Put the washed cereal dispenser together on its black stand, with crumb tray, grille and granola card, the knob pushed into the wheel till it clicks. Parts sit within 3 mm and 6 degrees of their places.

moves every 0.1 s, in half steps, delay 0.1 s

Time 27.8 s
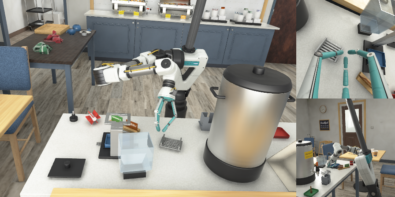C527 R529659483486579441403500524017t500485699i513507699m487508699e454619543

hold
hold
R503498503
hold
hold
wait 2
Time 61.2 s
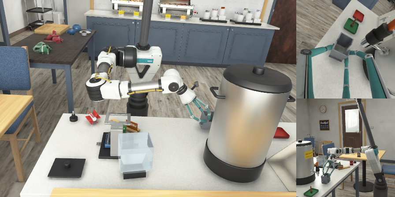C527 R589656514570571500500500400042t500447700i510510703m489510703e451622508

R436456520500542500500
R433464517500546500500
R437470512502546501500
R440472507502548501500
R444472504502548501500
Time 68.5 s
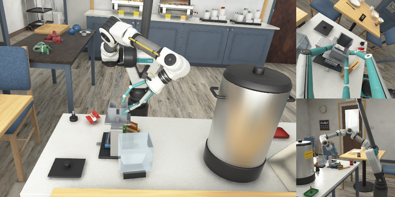C527 R486628478428569502500497600042t500447700i510510703m489510703e466555526

hold
Rt500481500i514508501m485508501
Rt500474498i513508500m486508501
Rt500474497i513508499m486509500
Rt500483498i512506498m488507498
Rt500493501i513505498m488505497
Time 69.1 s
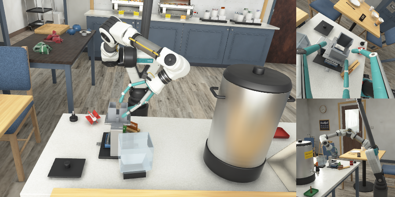C527 R486628478428569502500497600081t500420698i523518702m475518703e466555526

Rt500496502i511504499m491502498
Rt500500501i506501498
Rm499500499
Rt500501500m499500499
hold
hold
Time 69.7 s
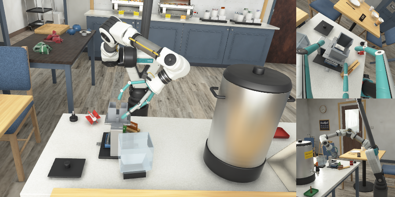C527 R486628478428569502500497600100t500415699i536521699m463522700e466555526

R516480508t500506500i495497500m505497500
R531464513t500512500i490494500m510494500
R550472528502500501500t500513500i490494500m510494500e542496512
R556500540t500512500i490494500m511494500
R552538545504498501500t500513500i490494500m511494500
R543568547t500513500i490494500m511494500
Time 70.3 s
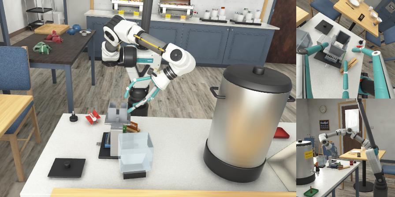C527 R493624482428569502500496600073t500430699i525515699m475515700e472554528

R528586541506496500500t500513500i496497500m505497500
R514594534t500512500i496497500m504497500
R485590520506498500500t500512500i497498500
R461582510504498499500t500512500
R449564501t500512500e465520479
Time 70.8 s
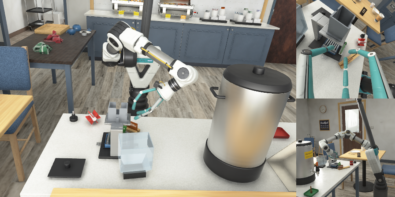C527 R498642489427569503497493600042t500452699i515508699m486508700e475561524

R453544501t500512500
R470524500t500512500
R483510500t500512500
Rt500512500
Rt500512500
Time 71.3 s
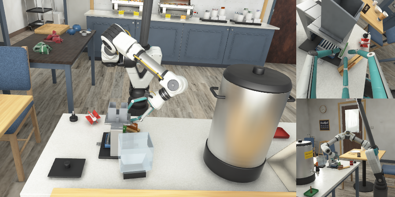C527 R489652489428569503497492600027t500472699i514508699m486508700e469563522

Rt500503499i494497498m506496498
Rt500512495i480489492m520489492
Rt500502500i499499500m501499500
Rt500509498i494496497m506497497
Rt500496503i509507503m491507503
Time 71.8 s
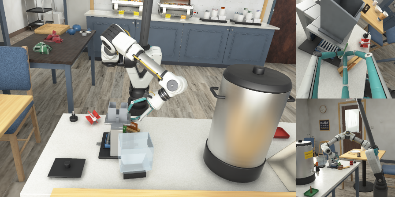C527 R489652489428569504497492600002t500488697i505501696m495501697e468563522

hold
hold
Rt500499501i502501501m498501501
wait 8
R497506503
R495516502502500501500
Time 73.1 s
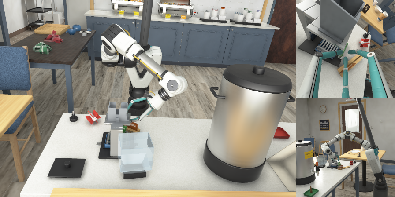C527 R489652489428569504497492600018t500484700i513508699m486508700e468563522

R492524504
R493524502503500499500
R490524503
R488526504
R487530506
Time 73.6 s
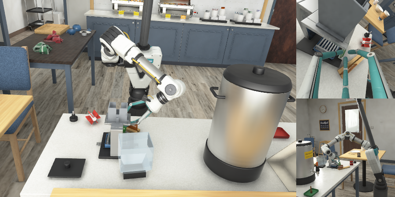C527 R487657489428569504497490599018t500484700i513508699m486508700e467565520

R490528505
R492518504
hold
hold
hold
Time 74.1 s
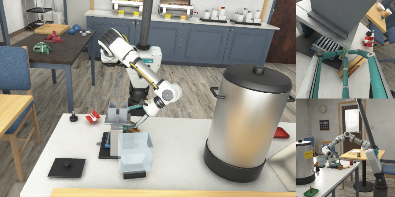C527 R485662490428569505497490599018t500484700i513508699m487508700e466567519

Rt500504500i498499500m503498500
Rt500506500i496498500m505497500
Rt500506500i496498500m505497500
Rt500506500i496498500m505497500
Rt500507499i496497500m505497499
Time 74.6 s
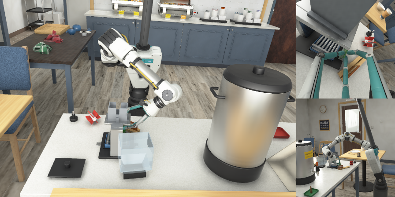C527 R485662490428569505497490599008t500490700i510506699m491505700e466567519

Rt500501499i496497500m501500499
Ri495496500
Ri495496499
Rt500505498i495496497m504497498
Rt500513495i488492493m513492494
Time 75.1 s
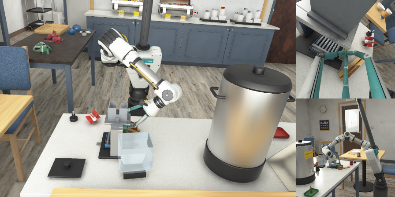C527 R485662490428569505497490599004t500490700i505504700m493505699e466567519

Rt500520492i480487489m521487490
Rt500521492i478485489m521486490
Ri479485488
hold
Ri479485489
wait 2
R503496503
R503494503496500499500
R504494506492500497500
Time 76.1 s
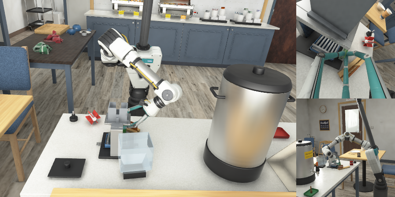C527 R485662490428569504497490599000t500493699i504504699m496504698e466567519

R504494506490498499500
R504496506490498499500i480484489
R504498506492498497500
R501498504494500494500
R496496505495500490500
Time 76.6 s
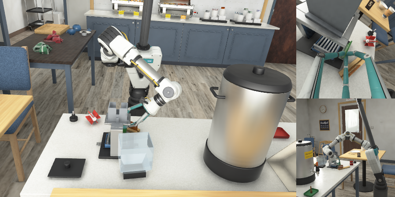C527 R486662490429571499495497600000t500493699i504504699m496504698e465565520

R494496504494500485500
R492498504497500484500
R493498502499500485500
R493500502500500487500
R496500501499500491500
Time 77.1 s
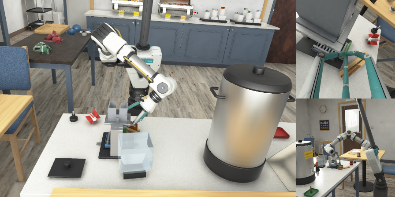C527 R485662490437578497495500600000t500492699i504504699m496504698e458562521

R497500501
R499500502499500497500i481483489m520486490
R501500503501500498500
R501498503
hold
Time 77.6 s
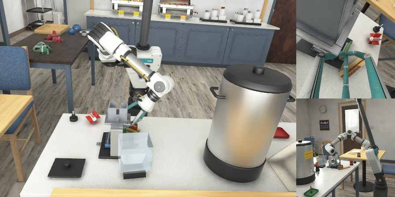C527 R484663490440580497495500600000t500492699i504503699m496504698e454562521

hold
hold
R501500503
hold
R501502503
hold
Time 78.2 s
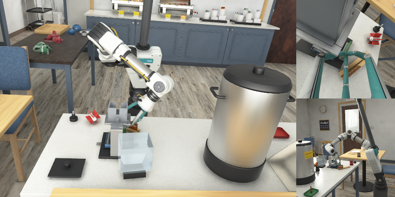C527 R484663490440580497495500600000t500492699i504503699m496504698e454562521

hold
hold
Rt500495499i504503499m496503499
Rt500496498
Rt500496499i504503499m495502499
Rt500494500i506503500m493503500
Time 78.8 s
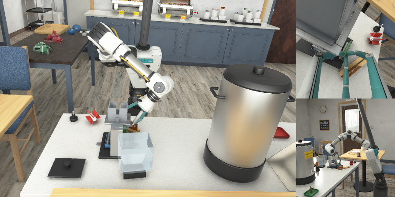C527 R484663490440580497495500600007t500489697i508505698m494506697e454562520

Rt500496502i508504501m491504502
Ri509504501m491505502
Ri507503501m493503502
hold
Ri501501501
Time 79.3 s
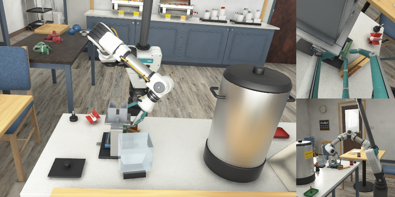C527 R484663490440580497495500600026t500484699i519511699m481511699e454562521

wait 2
R508474507500498500500e506486508
R512450515498492499500
R513434541492472499500
R503432565486448497500e445448536
R478424562481430493500e399444548
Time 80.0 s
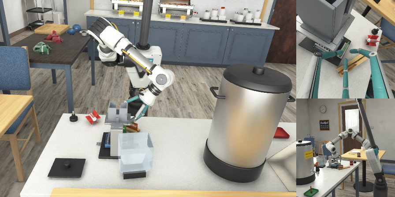C527 R486656493441580490486502599027t500484699i519511700m481511699e454557524

R453408543481424489500e343464549
R430386507484424486500e303476569
R419374483486424485500e273502587
R414374460489424483500e261534604
R414386454491424482500e265576609
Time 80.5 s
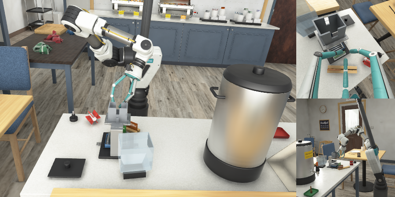C527 R475634495467581451436518575027t500484699i519511700m481511699e420548538

R420418457494424481500e282626598
R425450466496424480500e308672584
R427492485501424479500e335706580
R421524507503424480500e362712600
R413556531507422481500e389696627
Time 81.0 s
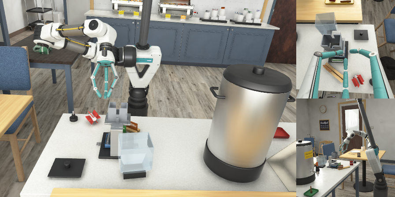C527 R461622487512581443410533528027t500484699i519511700m481511699e375575558

R410576551508420482500
R411592567512420483500
R413602574515422486500
R418600571517424489500
R424594567517428493500e494550559
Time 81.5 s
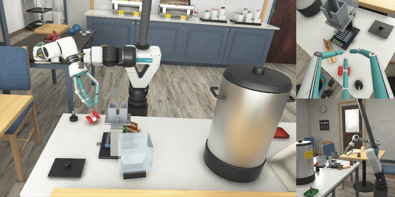C527 R444640501549581469413544479027t500484699i519511700m481511699e358611587

R441574554515442494500
R458554541511458498500
R476530526506474500500
R488514515504486501500
hold
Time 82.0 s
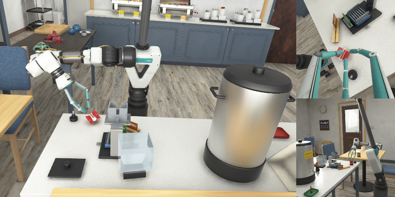C527 R434654512559581495427550454027t500484699i519511700m481511699e357618595

R501500503
hold
R501498503
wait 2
R509510505499500502500
R514522507
R520530509
